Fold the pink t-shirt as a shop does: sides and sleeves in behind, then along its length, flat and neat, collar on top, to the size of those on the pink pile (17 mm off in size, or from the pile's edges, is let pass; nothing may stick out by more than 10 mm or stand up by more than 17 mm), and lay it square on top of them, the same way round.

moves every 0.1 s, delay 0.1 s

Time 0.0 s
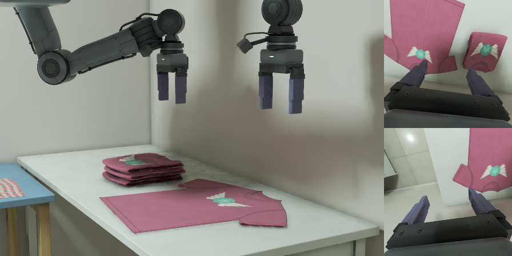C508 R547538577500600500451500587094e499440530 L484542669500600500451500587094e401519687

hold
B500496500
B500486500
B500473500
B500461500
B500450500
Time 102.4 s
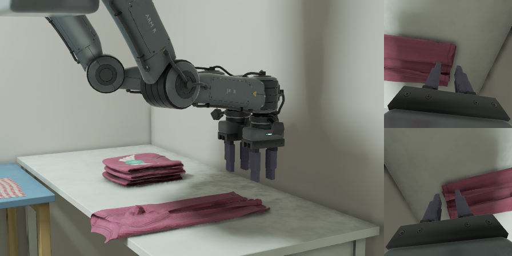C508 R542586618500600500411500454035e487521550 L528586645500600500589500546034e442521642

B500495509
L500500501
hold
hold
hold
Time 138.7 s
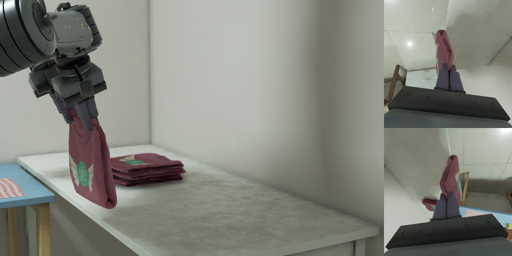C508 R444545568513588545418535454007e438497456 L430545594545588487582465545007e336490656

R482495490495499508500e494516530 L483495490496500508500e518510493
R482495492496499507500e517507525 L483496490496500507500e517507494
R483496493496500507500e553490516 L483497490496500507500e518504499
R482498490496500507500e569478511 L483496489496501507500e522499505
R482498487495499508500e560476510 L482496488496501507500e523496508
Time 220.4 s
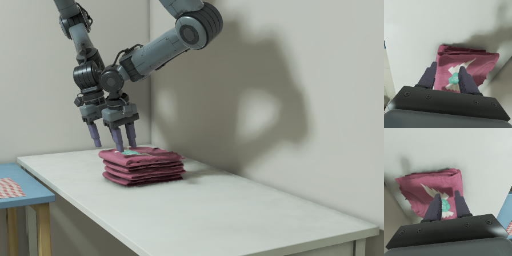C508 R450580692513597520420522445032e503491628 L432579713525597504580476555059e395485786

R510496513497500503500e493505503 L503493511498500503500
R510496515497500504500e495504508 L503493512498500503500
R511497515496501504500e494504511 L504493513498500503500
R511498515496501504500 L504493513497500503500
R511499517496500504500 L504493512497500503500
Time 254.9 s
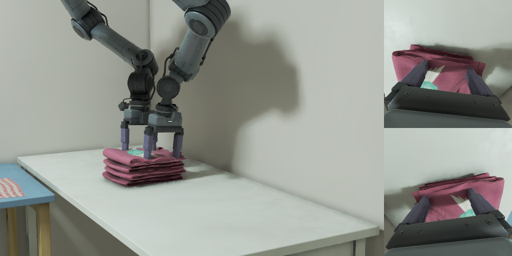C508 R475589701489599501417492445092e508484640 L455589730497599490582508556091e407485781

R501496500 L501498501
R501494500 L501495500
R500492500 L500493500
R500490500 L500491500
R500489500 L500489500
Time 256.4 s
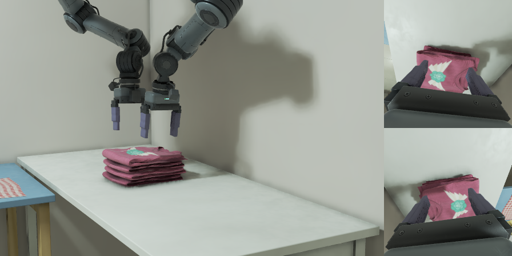C508 R473571694490599506417495444093e515478629 L448571731502599489583504556092e399479790

R498496494 L494496500
hold
R500500500 L500500500
hold
hold
hold
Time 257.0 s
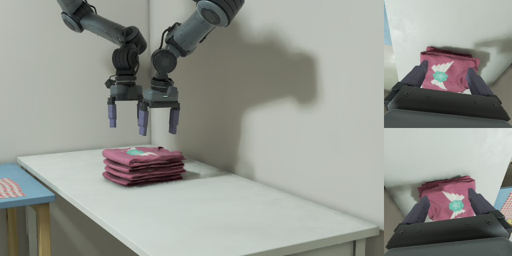C508 R472569691490599506417496444093e516477626 L445569731502599489583504556092e397478792

R496500500501500498460 L498500497500500498460
R492501499502500497460 L496501493501500497460
R488501498502500497460 L494502491502500497460
R489502498502500497460 L495501490502500497500
R488503499502500497464e497504503 L494502490502500497500
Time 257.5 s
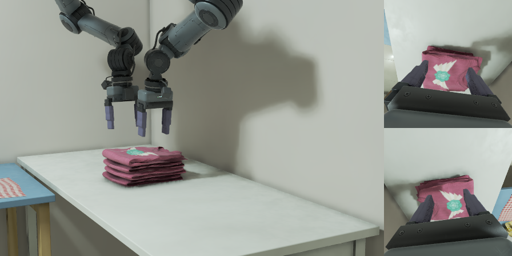C508 R469569691495599509417501444064e515478626 L444570728506599491583500556083e395479791

R486503499503500496500 L492503488503500496460
R486503499503500495500 L492504488503500495473
R486504498503500495500 L493504488503500495500e497504497
R486505499503500496500 L492505489503500496500
R486506498503500496500 L493505488503500495500
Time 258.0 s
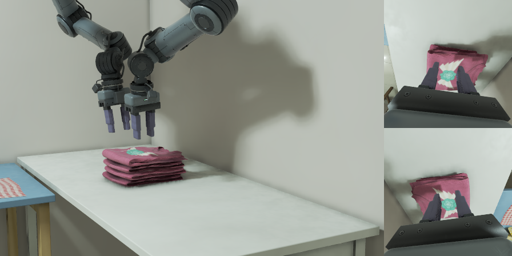C508 R461571690503599514418510444035e512482627 L440572722514599497583490555036e393482789

R485507498503500495500 L492507487503500495500
R484509498503500495500 L492508487503500495500
R484511498503500496500 L492510486503500496500
R485511498503500496500 L492511487502500496500
R486512498503500496500 L493512488502500495500
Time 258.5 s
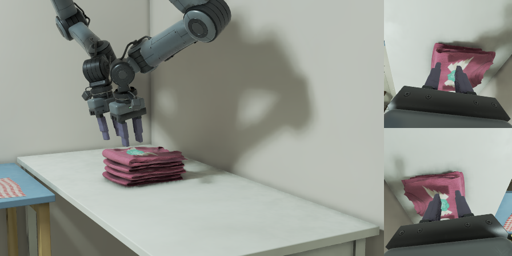C508 R453576689511597520419520445035e508486628 L436576714522597502581480555035e392486787

R488513499503500496500 L494513491503500495500
R493512499503500496500 L497512494502500496500
R498511499502500497500 L499511498502500497500
R499511500 L500511500
R500511500 L500511499
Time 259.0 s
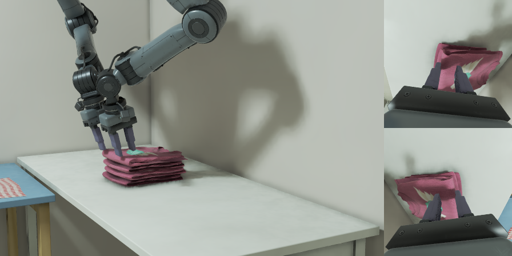C508 R449583688517596524421528446035e506487635 L433583711529595507580472554035e400486784

R500510500 L500510500
R501508501e499498509 L500509500
R500508500e499499509 L500508500
R500507500e498500505 L500507500
R499506499e498501503 L500506500
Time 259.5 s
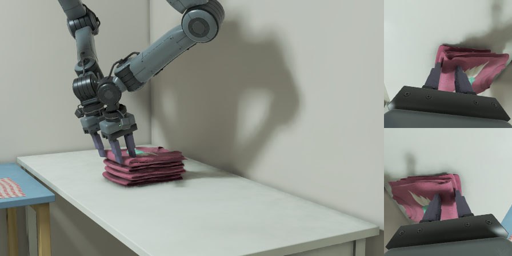C508 R449588689517596524421528446035e505487640 L434588711529595507580472554035e402487782

R500506500e498501503 L500505500
R501505501e499501502 L500505501
R500504500e499501501 L500504500
hold
L500501500
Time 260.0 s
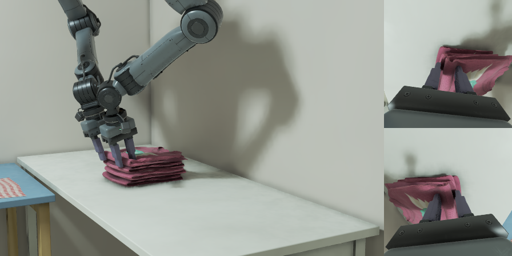C508 R449590689517596524421528446035e505487641 L434590711529595507580472554035e403487781

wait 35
R501500501500500500497 L501500501500500500497
R502500501 L502500501
R503500502500500500496 L503500502500500500496
R503500502 L503500502500500500497
R502500502500500500497 L502500502
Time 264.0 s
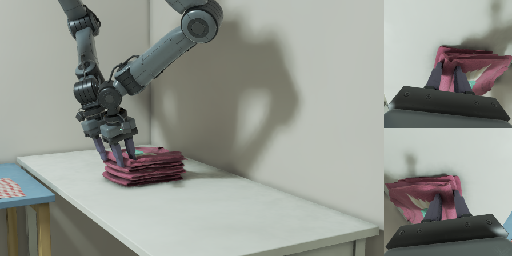C508 R449590689517596524421528446031e505487641 L434590711529595507580472554031e403487781

R503499502 L502500502500500500497
R503499502500500500497 L503499502
R503500502 L503499502500500500497
R503500502500500500497 L503500502
R503499502 L503500502500500500497
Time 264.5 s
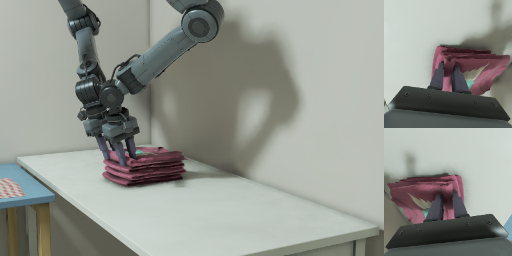C508 R451590690517596524421528446025e505487640 L435590712529595507580472554023e403487782

R502500501500500500497
L501500500500500500497
R500500500500500500497 L500500500
L500500500500500500497
R500501500500500500497
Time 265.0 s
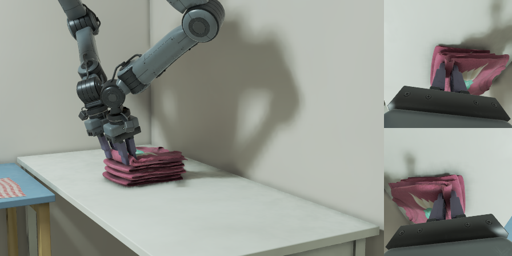C508 R451590690517596524421528446017e506486640 L436590713529595507580472554017e403487782

L500501500500500500497
R500500500500500500497
L500501500500500500497
R500501500500500500497
hold
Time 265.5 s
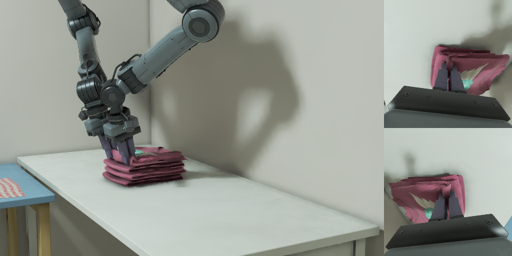C508 R451590690517596524421528446012e506486640 L436590713529595506580472554010e403487782

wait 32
R500501500500500500497 L500500501500500500497
R500500500500500500506
R500499500 L500500500
R500498500 L500498500e502499500
R499497500 L499497500e502498501
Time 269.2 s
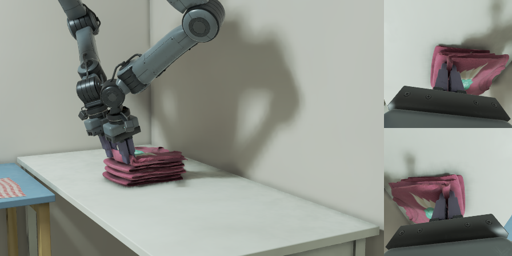C508 R451589690517596524421528446010e506486640 L436589713529595506580472554008e403487782

R499497499500500500506 L499498500e500499501
R498499499 L498499498500500501497e499500500
R498500499 L498499498e500501500
R498500498 L498499498
R498500498 L497500498
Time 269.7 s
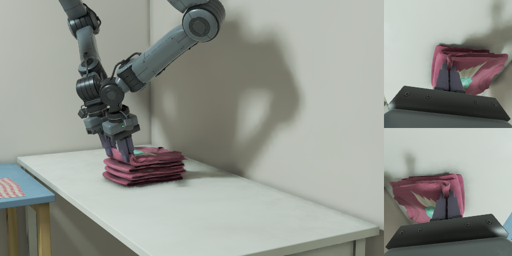C508 R451588690517595524421528446008e506486640 L436588712529596507580472554007e403486782

R498500498
R498500499 L498500499
R498500499 L498500499
R497500498 L498500499
L498500499
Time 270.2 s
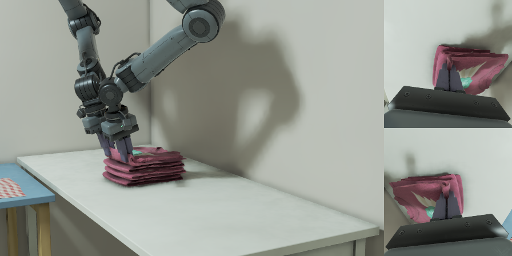C508 R450588689517595524421528446008e506487639 L434588712529596507580472553007e403486782

R498499499 L498499498
R498499499 L498499498
R498500498 L498500499
R498500498 L498500499
R498500499 L498500499
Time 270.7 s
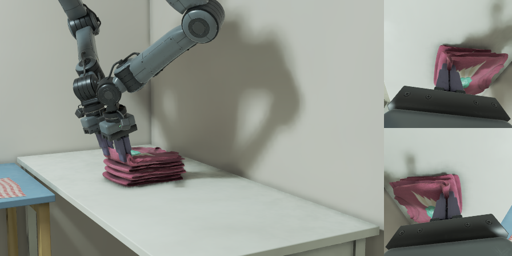C508 R449588688517595524421528446008e505487639 L433588711529596507580472553007e403487782

hold
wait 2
R499500500
R499500499 L499500499
R498500499
L498500499
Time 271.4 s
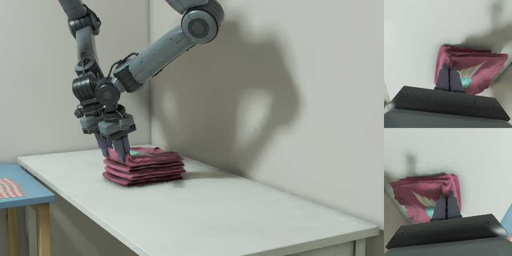C508 R448588688517595524421528446008e505487639 L433588710529596507580472553007e403487782

R498500499 L498500499
hold
R499501499 L499501499
R499502499 L499502499
R499503499 L499503499
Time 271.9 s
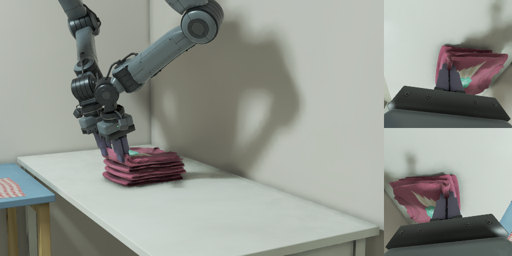C508 R447588688517595524421528446008e505487639 L432588710529596507580472553007e403487782

R499503500 L500503500
R500502500 L500502500
hold
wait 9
R499501499500500500526 L499501500500499500527
L498501499
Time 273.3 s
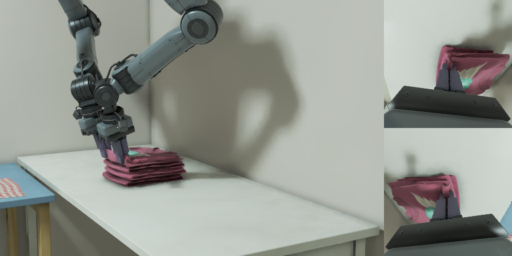C508 R447589687517595524421528446008e505488640 L432589710529596507580472553007e404487781

R498501498 L497502498
R497501498 L497502498
R497501498 L497501498
R498500499 L498499499
R499498500 L499498499
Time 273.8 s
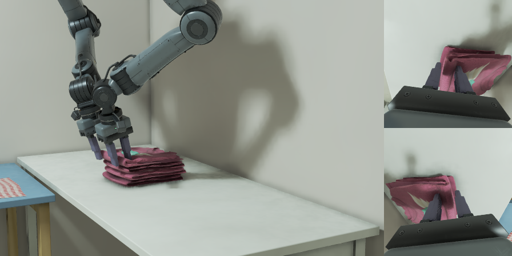C508 R446589686517596524421528446034e504488640 L431589709529596507579472554034e404488780

R498496500 L499496499
R499495499 L499495500
R499494499 L499494500
R500493500 L499493499
R500493500 L500493499
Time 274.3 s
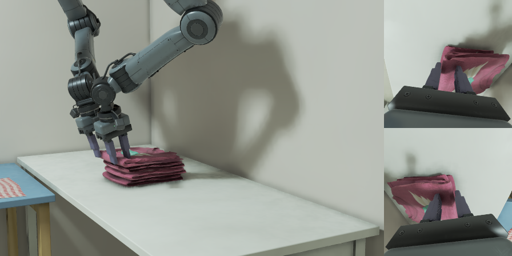C508 R445587686517596524421528446034e504488639 L430588709529596507579472554034e403487781

R500492500 L500493500
R500491500 L500492500
R500491500499500501500e501499493 L501491501499500501500
R502490501498500502500 L502490502498500502500
R506490503497500503500 L504489504497500503500
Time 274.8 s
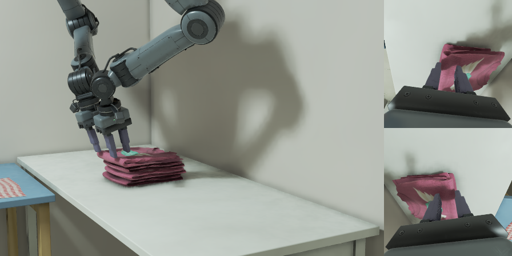C508 R445582686516596524420527446034e505488636 L430583708528596506580473554034e401486783

R509489503497500504500 L507489506497500504500
R512490505497500505500 L510490509497500505500
R514492507497500505500 L512491511497500505500
R516494509497500505500 L513493513497500505500
R519495510496500505500 L515495514497500505500
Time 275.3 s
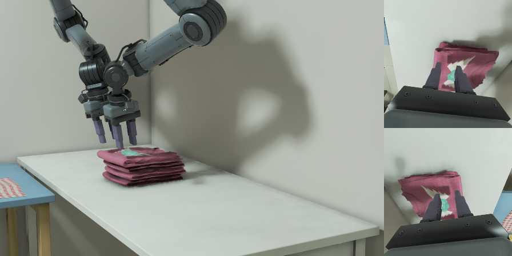C508 R450577689509598518419518445034e505489627 L434577712521598501581482555034e389487785

R522496511496500505500e507494506 L518497516497500506500
R524496513496500506500 L521497518496500506500
R526496514496500506500 L523497519496499506500
R525497514496500506500 L522497520497500506500
R523499513496500505500 L520498518497500506500
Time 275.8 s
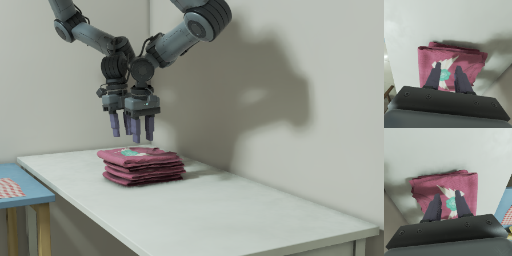C508 R462575695498599511418505444034e508485629 L444575722510599494582495557034e392487785

R522499513497500505500 L519499517496500505500
R519500511497500505500 L516500514497500505500
R516501509497500504500 L514501512498500504500
R514502508498500502500 L512503510498500503500
R512504507498500502500 L511504511499500503500
